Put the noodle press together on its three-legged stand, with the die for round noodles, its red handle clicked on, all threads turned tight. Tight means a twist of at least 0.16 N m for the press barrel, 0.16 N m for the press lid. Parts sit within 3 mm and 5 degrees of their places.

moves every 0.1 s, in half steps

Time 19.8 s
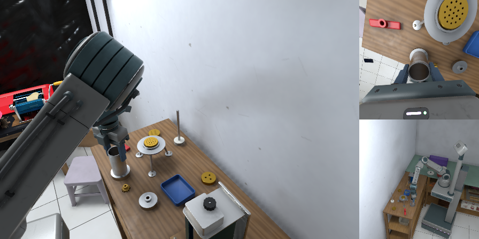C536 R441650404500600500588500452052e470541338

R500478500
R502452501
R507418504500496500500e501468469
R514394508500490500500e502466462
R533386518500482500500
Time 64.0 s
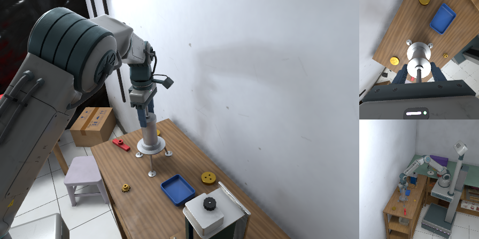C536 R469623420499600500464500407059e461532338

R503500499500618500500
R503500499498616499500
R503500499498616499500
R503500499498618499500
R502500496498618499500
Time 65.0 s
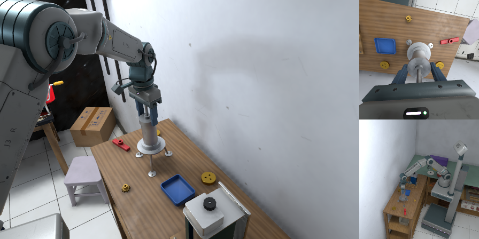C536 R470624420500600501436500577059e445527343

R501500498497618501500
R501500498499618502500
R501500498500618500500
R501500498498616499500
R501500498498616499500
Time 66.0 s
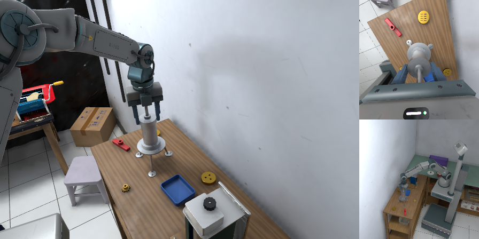C536 R470624419501600501598499518059e430528348

R500500500498604504500
R500500500499586502500
R501498498499552502500
R501500498499524502500
hold
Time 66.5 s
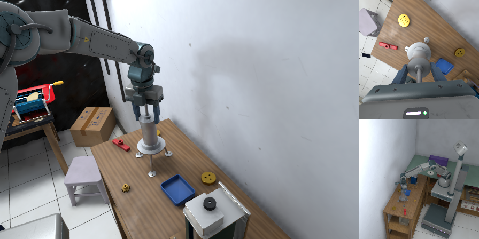C536 R470624419500600500595500468059e426529351

hold
R503500499500500500518
hold
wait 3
R500500500
R498500499500494500500
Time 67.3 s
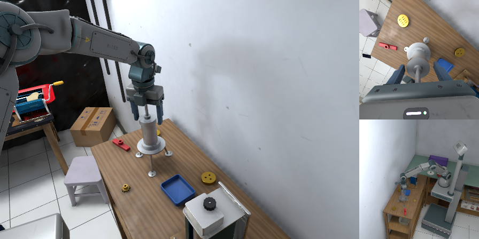C536 R470624419500600500595500468077e426529351

R498500499500468500500
R500500500500438500500
R500498500502418501500
R498498499502412501500
R499498497501410498500
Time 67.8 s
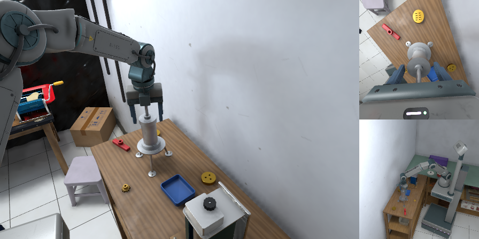C536 R470624419499600500598501520077e430528349

R501500498501410498500
R500500500500414500500
R500500500500422500500
R500500500500450500500
hold
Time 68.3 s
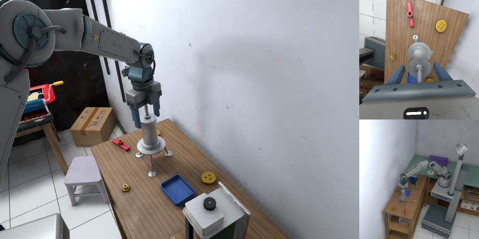C536 R470624419500600500563500578077e434527347

hold
R500500500500500500460
R500498500500500500460
R499498497500500500460
R499498497500500500490
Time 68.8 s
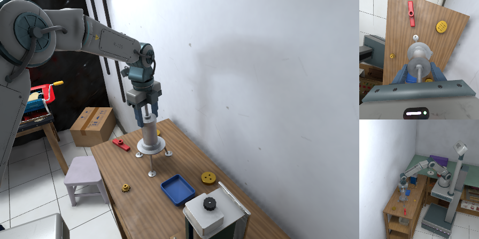C536 R470624419500600500562500578059e434527347

R499498497500500500490
R499498497500500500490
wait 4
R499498497500532500500
R499498497499566502500
R499500497499588502500
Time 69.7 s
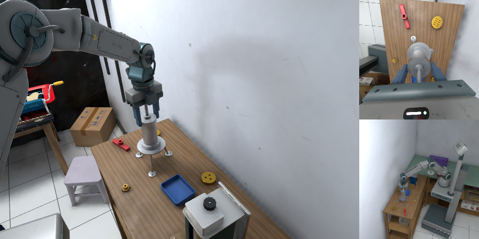C536 R470624419500600500581500559059e433527347

R499500497499594502500
R498500499499594502500
R498500499499594502500
R498500499499590502500
R498500499499584502500
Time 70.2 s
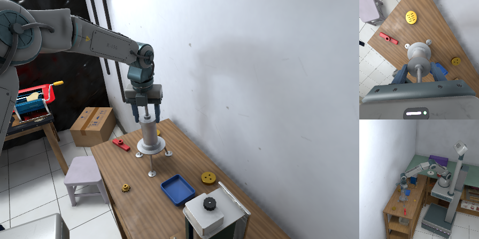C536 R470624419500600501599500485060e427528349

R500500500499554502500
R500500500499524502500
hold
hold
R500500500500500500517
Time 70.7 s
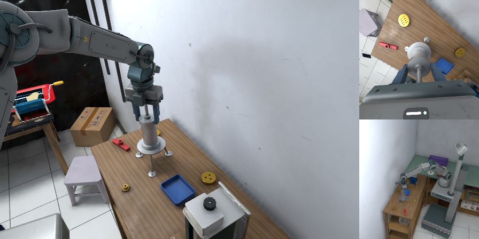C536 R470624419500600500595500469060e425529350

hold
hold
hold
R501500498500496500500
R501500498500470500500
R501500498500438500500
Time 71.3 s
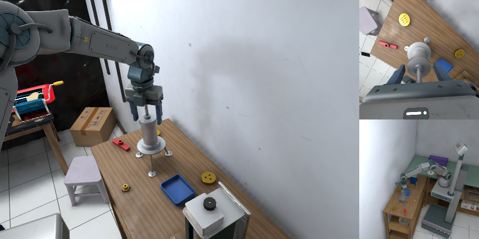C536 R470624419500600500597500476076e426529350

R502498501500418500500
R502498501502412501500
R500500500502410501500
R501500498500410500500
R500500500501412498500
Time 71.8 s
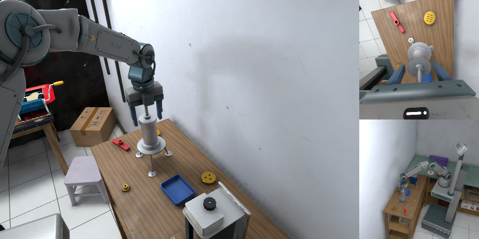C536 R470624419500600500587500550076e432528348

R499500502500422500500
R500500500500452500500
R500500500500482500500
hold
R500498500500500500460
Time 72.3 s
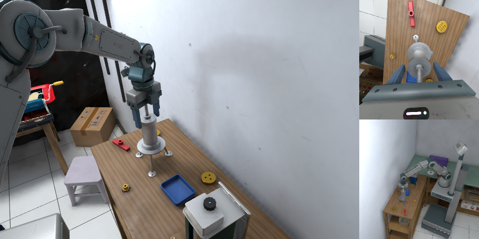C536 R470624419500600500562500578076e435527347

R500498500500500500460
R501500498500500500460
R501500498500500500490
R501500498500500500490
R500500500500500500490
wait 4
R499500497500532500500
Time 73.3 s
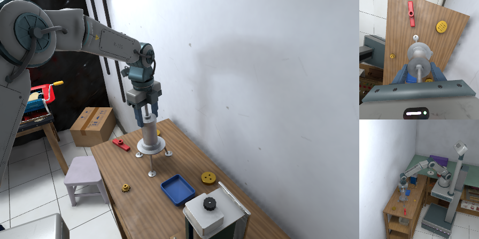C536 R470624419500600500562500578059e435527347

R499500497500564500500
R499500497499586502500
R498500499499594502500
R498500499499594502500
R498500499500596500500
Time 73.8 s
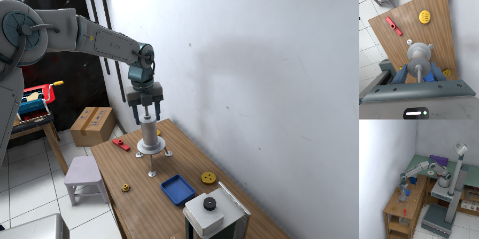C536 R470624419500600500597500522059e430528349

R500500500499590502500
R500500500499584502500
R500500500499554502500
R501498498499524502500
hold
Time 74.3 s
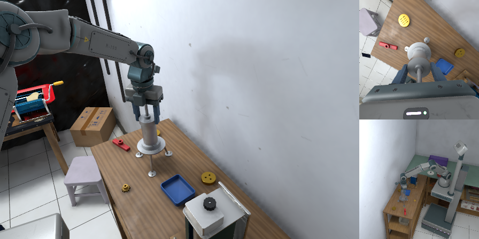C536 R470624419500600500595500469059e426529350

hold
hold
hold
R500500500500502500518
hold
hold
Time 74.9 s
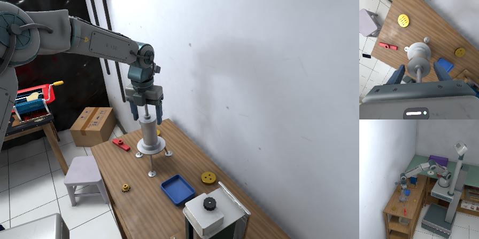C536 R470624419500600500595500468077e426529351

hold
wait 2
R500478500503498499500
R499456502510494499500
R496426512525486495500
R491410520542476493500
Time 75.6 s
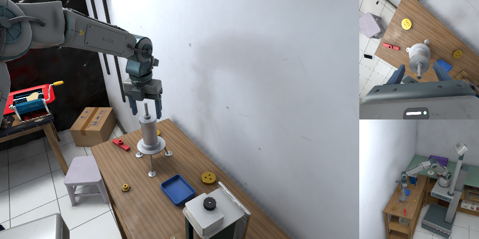C536 R469616420501600508596501472077e425524346

R484414530557470487500
R477432535563470484500
R461464538560476478500
R447490540553484474466
R429524539546494470500
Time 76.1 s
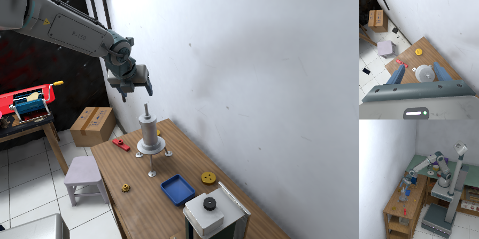C536 R461602429510583555600492494065e423510327

R422550540541502470500
R426580537535506478500e514528542
R436594534532506488500e536546565
R448604529531504501500e554564577
R454608525530502512500e562578583
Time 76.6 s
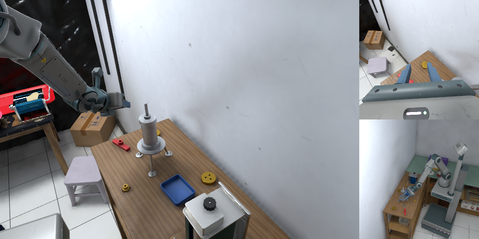C536 R443622438523560577597480487043e428518337

R461614522529500518500e565594585
R465614520525498520500e577608580
R469604515520498518500e579610565
R480586512516498513500e576602545
R487564507510498507500e555580529
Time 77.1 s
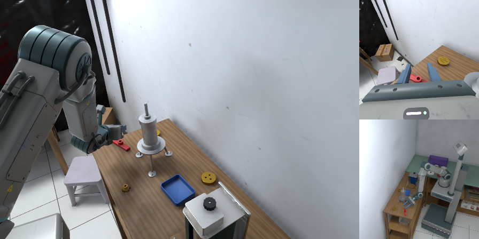C536 R435649443515546588599497484043e446543355

R494546503506498506500e541558517
R496526503e529538509
R500518500e526526503
hold
hold
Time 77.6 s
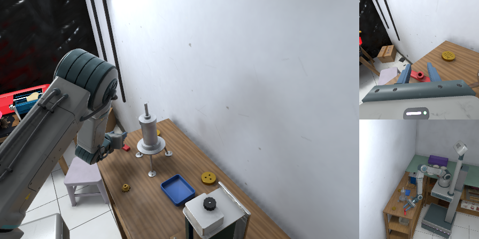C536 R434656444514544589599500485043e454553358

hold
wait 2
R499516502
R500532504
R503540504
R502536501
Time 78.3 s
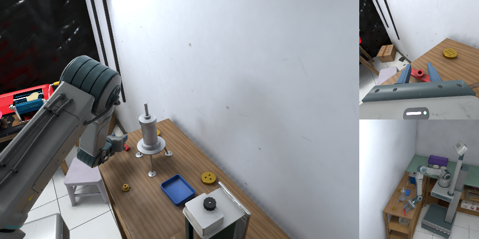C536 R434661444513544589599500485043e454558360

R501524498
R500514500
hold
hold
hold
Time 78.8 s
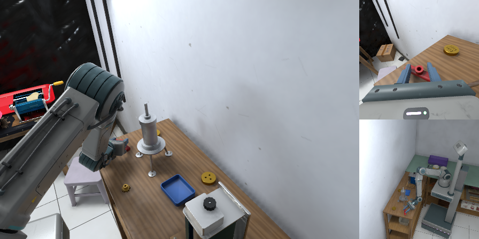C536 R434665444513544589599500485043e455561361

R500500500500500500460
R500500500500500500460
R500500500500500500472
hold
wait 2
R503480499499500493500
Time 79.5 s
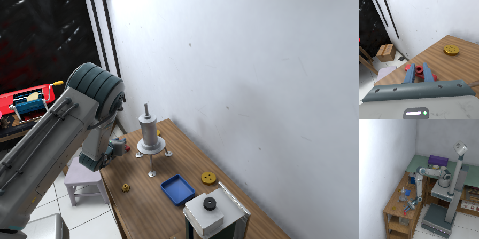C536 R434665444513544589599500485020e455561361

R506456497500500484500
R512424495498500461500e442422489
R521402491495500438500e412406487
R525388491488502421500e391400480
R532388488483506414500
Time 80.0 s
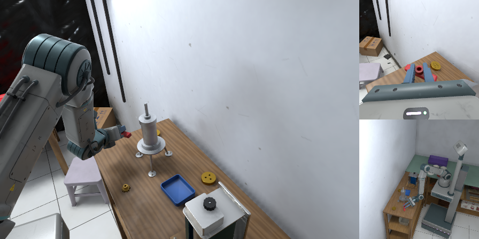C536 R438646443530539587591461486020e439543358

R532392488475508412500
R530396487468510412500
R529398484461512416500
R530404482458512418500
R531408480454514421500
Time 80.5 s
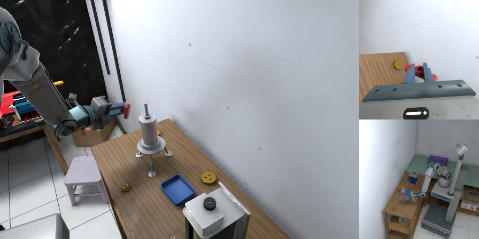C536 R446620439562528573538408503020e417528350

R533410481449516422500
R534412480445520425500
R536416476445522429500
R538424471445524429500
R543432466446524428500
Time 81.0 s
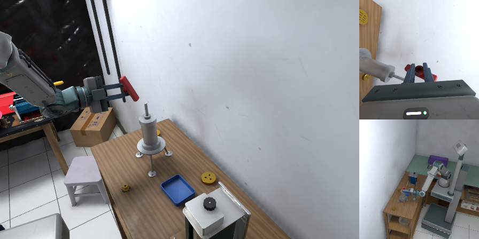C536 R455598433586510550482414548020e407524346

R547446464447526426500
R548462462449526427500
R547486464448526429500
R545506467448524431500
R538524472454522441500
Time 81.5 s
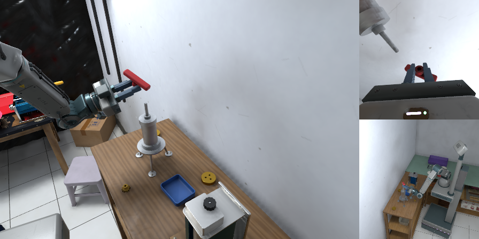C536 R466591424590473534458468585020e403534354

R530534478462518452500e485568544
R522536485472514467500e487558536
R514532491482510479500
R507522495
R504514497497502496500
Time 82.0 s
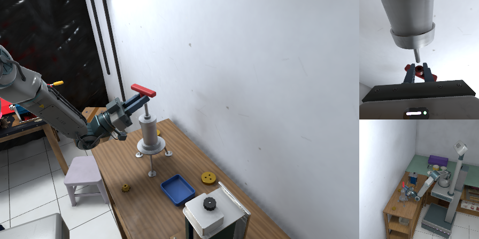C536 R471599420584456533463500593020e401547362

hold
R500502500
hold
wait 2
R502512501
R504524502
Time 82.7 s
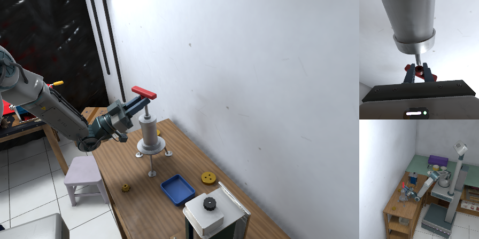C536 R471601420584456533464500593020e401548363

R505526503
R502520501
R500518500
R500520500
R502516501
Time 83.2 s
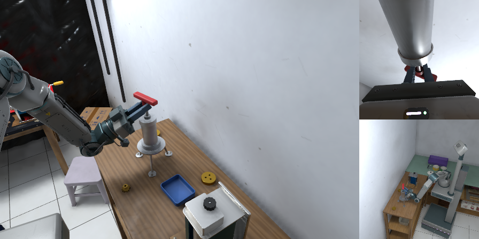C536 R472607421584456533464500593020e401553365

R501512498
R501506498
hold
hold
R500500500500500500522
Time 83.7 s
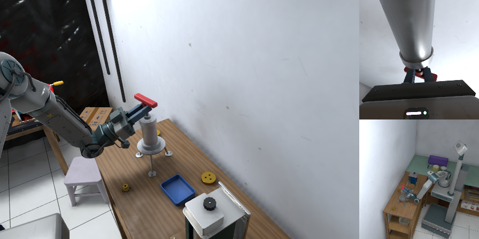C536 R472608420584456533464500593020e401555366

hold
hold
hold
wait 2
R483502493499500502500
R465506486498500504460
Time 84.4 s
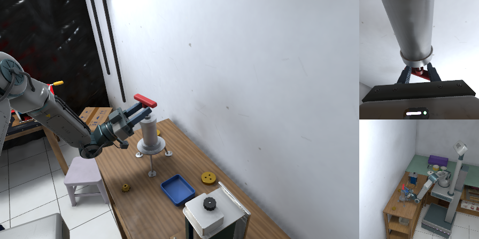C536 R470608420584457533464500593039e401554366

R444506477498500508460
R436502472495500513476
R437490473489500524500
R451476478486500535500
R471462487482500547500
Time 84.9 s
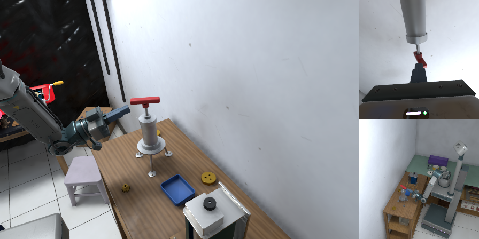C536 R455606414591478536463500593000e396541358

R489452494478500554500
R506448501479500557500
R520452506480500550500
R534466514485500537500
R546482520492498523500
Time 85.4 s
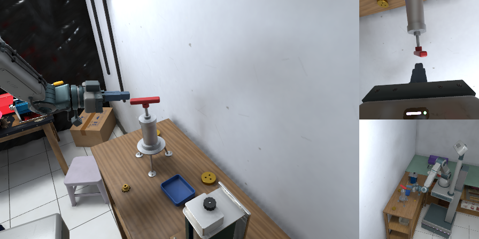C536 R460595416591522535464500593000e407516337

R557500524497500510500
R559510525
R542516518500500500500
R520516509
R506510501
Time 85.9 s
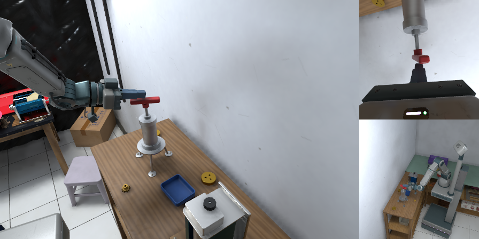C536 R470597420590524535464500593000e412518339

hold
hold
hold
R500502500
R502508501
R502516501
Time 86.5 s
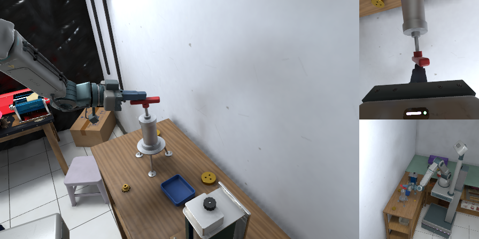C536 R470599420590524536463500593000e413518340

R502520501
R500528500
R500534500
R498536499
R500538500
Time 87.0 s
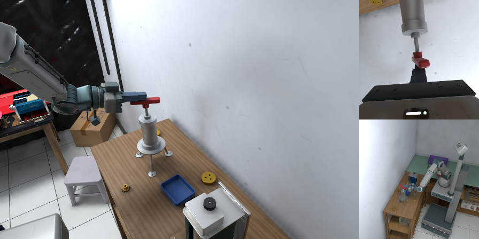C536 R470599420591520536464498593000e412520342

hold
hold
R496520498
R493502496
R478476490
